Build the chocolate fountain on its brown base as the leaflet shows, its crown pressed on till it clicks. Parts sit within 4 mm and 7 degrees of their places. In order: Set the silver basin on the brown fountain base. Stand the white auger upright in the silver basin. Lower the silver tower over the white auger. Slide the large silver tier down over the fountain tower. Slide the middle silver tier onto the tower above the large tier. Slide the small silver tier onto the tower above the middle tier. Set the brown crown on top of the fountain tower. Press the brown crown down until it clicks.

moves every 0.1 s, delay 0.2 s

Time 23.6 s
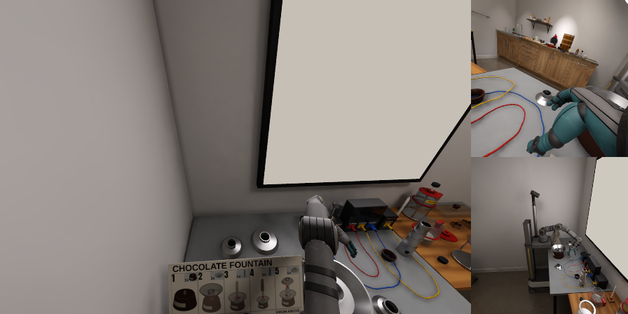C528 R618666356550586500515491402066t512499605i518578606m504579606e553597320

hold
hold
hold
hold
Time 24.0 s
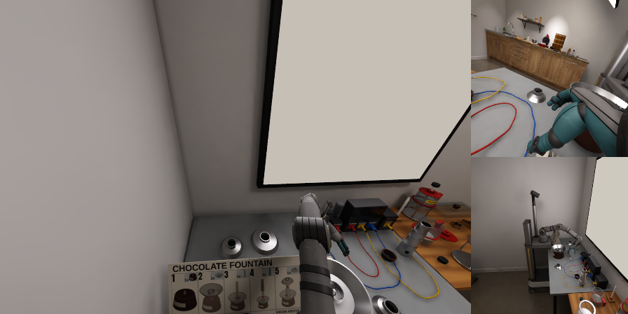C528 R613666357551586496510490401066t512499605i518578606m504579606e551598320

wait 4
R499501499t500503500i500497500m500496500
R497504499t500509500i500492500m500491500
R490512498t500511500i500489500m500488500e504500500
R483522498500501500500t500507500i500495500m500494500e506503500
R475533497499502500500t500504500i500498500e509508500
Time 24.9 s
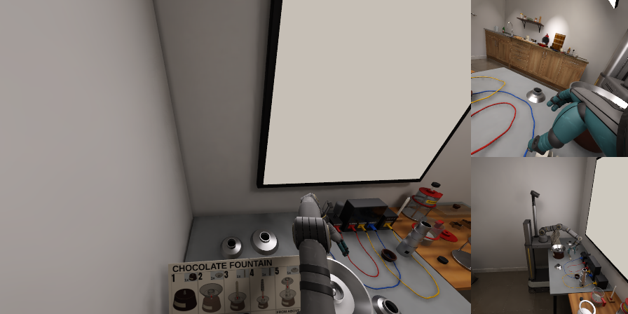C528 R613666356551586496510490401056t513505605i518573606m504573606e551598320

R468541497499503500500t500500499i500498500m500498500e508515503
R465546497500503500500t500499500i500499500m500499500e504519505
R465545497t500506499i500496499m500497499
R470539497500502500500t500502500i500498499
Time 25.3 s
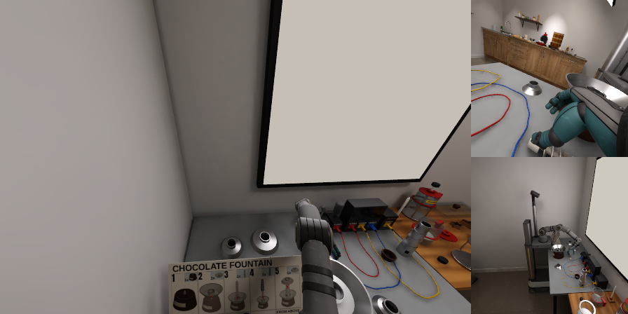C528 R605677356551586494508489401046t513510604i518568606m504568606e554602321

R475531497500501500500t500504500i500497500m500498500e498515504
R484521498t501509500i500494500m500496500e501511502
R490512499t500501500i500500501m500500501
Rt500498500i500502500m500501500
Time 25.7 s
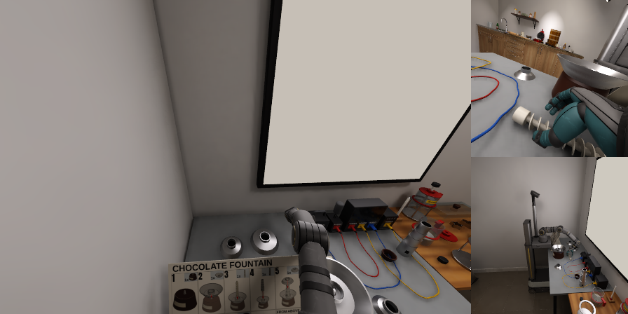C528 R595689355551586493506489401039t513513604i518565605m504566605e553607323

R498502500
hold
hold
hold
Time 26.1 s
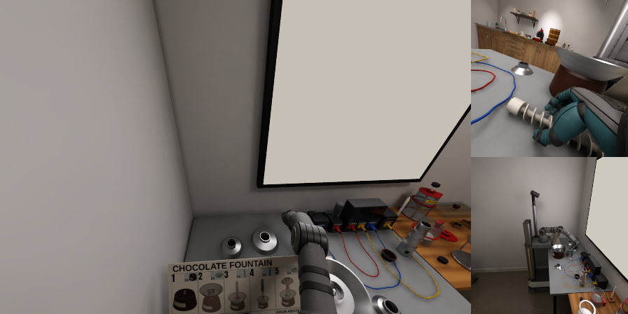C528 R594691354551586494506489401039t513514604i518565605m504566605e553608323

Rt500503500i500497500m500497500
Rt500508500i500492500m500492500
Rt500507500m500493500
Ri500497500m500499500
Rt499500500i500499500m500498500
Rt500503500i500495500m500495500
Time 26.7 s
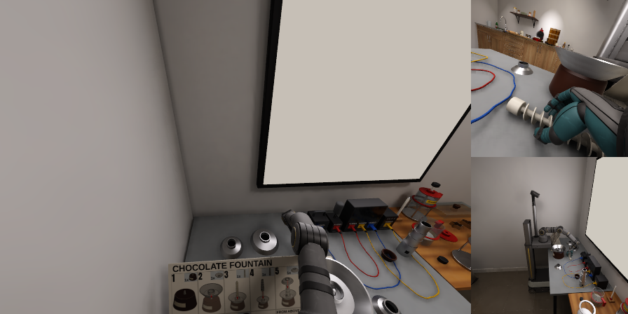C528 R594691354551586494506489401027t513519604i518559605m504559605e553608323

Rt500504500i500495500m500495500
Rt500502500i500498500m500496500
Rt501506499i500497499m500499499
Rt501512497i499494498m500498499
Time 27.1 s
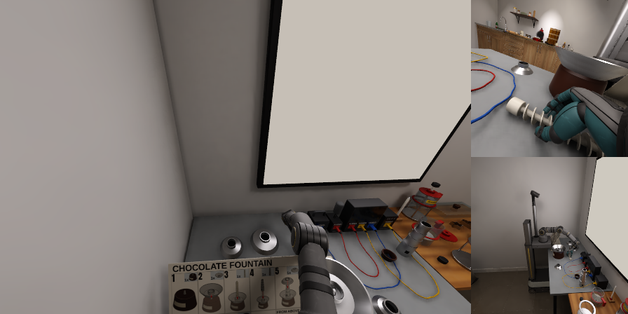C528 R594691354551586494506489401024t513520605i518557606m504556606e553608323

Rt501517495i499490497m500496498
R502498500
R503496500t501516496i500489497m500494498
R509489501
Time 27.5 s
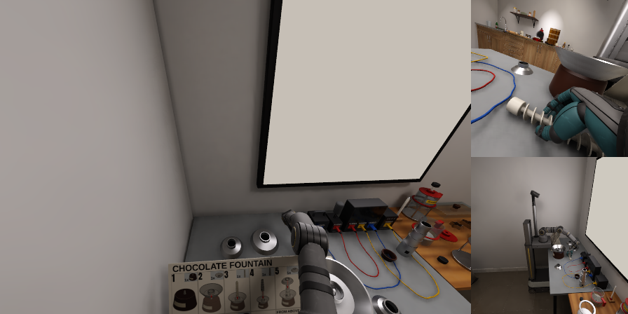C528 R594691354551586494506489401022t513522604i518556605m504556605e553608323

R515480502499499501500
R524467504498498502500
R532455506496496503500
R537443508491491507500
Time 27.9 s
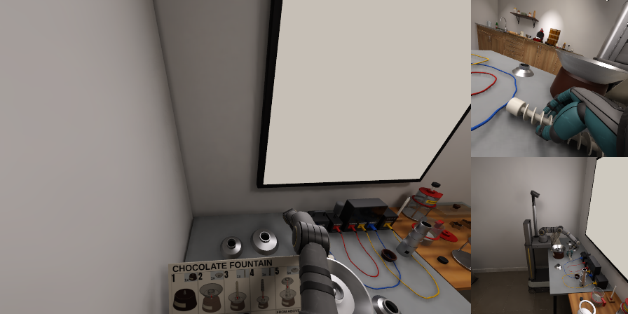C528 R597688355550586493506489401021t512522604i518556605m504556605e555605322

R537437509486486511500
R529440508480481515500
R517449505477478518500
R504458500475476520500
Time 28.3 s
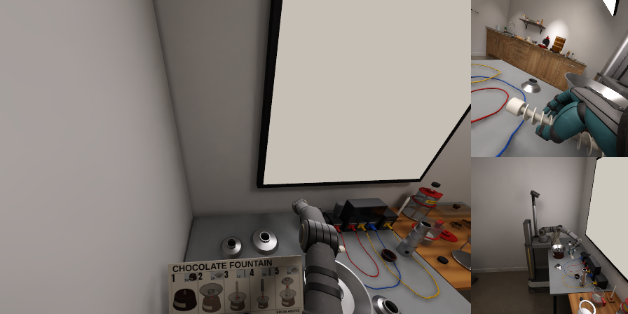C528 R606673357545589491515482403021t512522604i518556605m504556605e558602320

R493463492474475521500
R484461478475476522500
R476457464475477522500
R472456452476479523500
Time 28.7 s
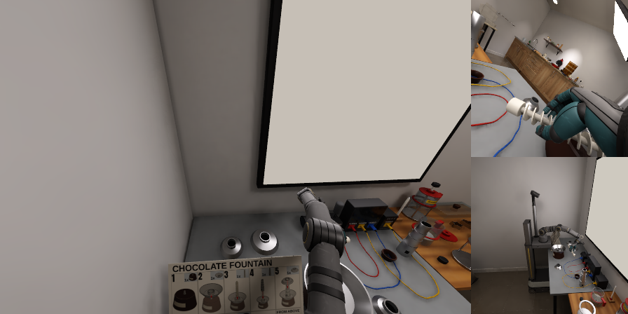C528 R609658357530592477544465417021t512522604i518556605m504556605e558598318

R470458446475480524500
R472465447475480524500
R475471452474480525500
R478480459474479525500
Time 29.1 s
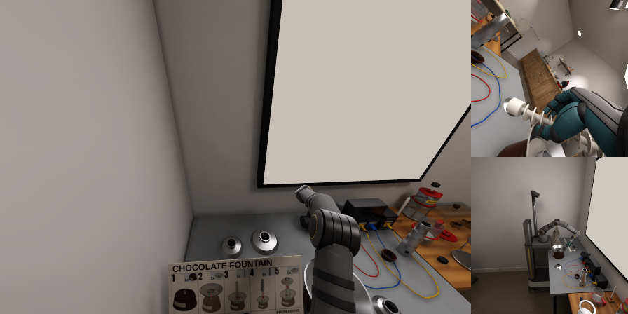C528 R599643341514588455574461445021t512522604i518556605m504556605e554575305

R480486464473479525500
R482493469473479525500
R483499472474479524500
R485508476476480523500
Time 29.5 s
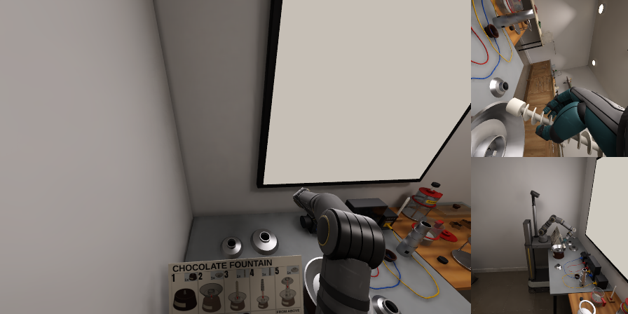C528 R593636329505577436591470472021t512522604i518556605m504556605e552568298

R487516480479482520500
R491523485484487515500
R494526491489491510500
R497522495494495506500
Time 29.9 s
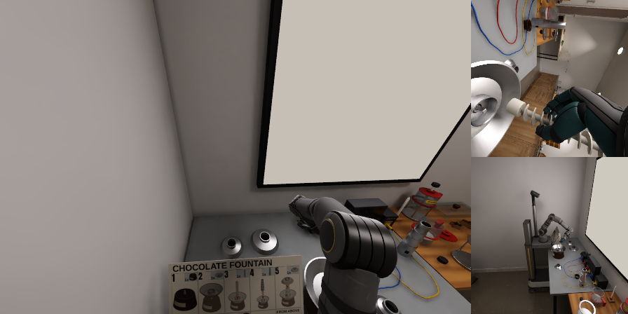C528 R587638319505556417600493502021t512522604i518556605m504556605e551565294

R499515498497498503500
hold
R500503500
hold
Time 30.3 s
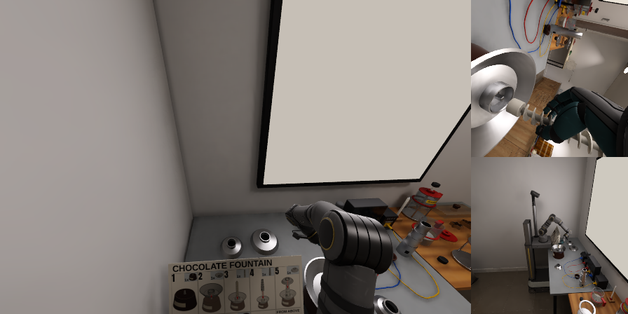C528 R586644317507550414600500508021t512522604i518556605m504556605e552566296

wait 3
R500500500
R500502501501500500500
R500504501502500500500
R500505501503501500500
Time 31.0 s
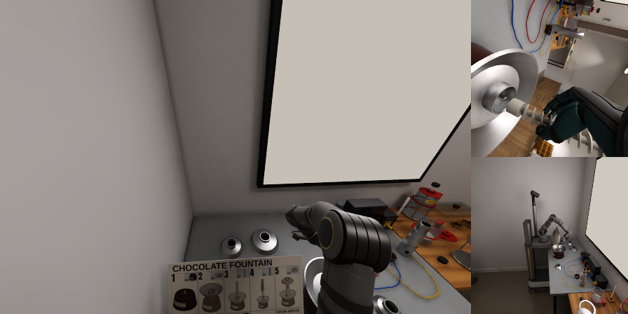C528 R586645317506550414600500508021t512522604i518556605m504556605e552567296

R500506501503501499500
R500506501503501499500
R500507501
R500507501
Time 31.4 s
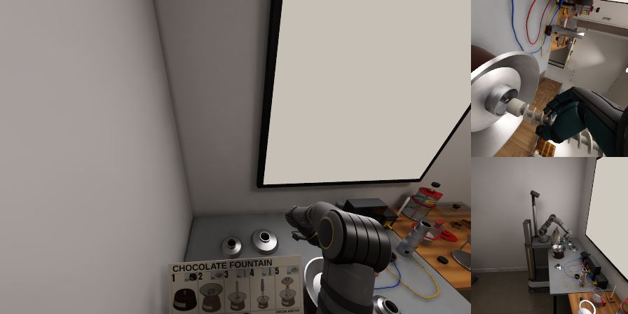C528 R586647317506553415600500507021t512522604i518556605m504556605e552567296

R500507501
R500507501
R500507501
R500507500
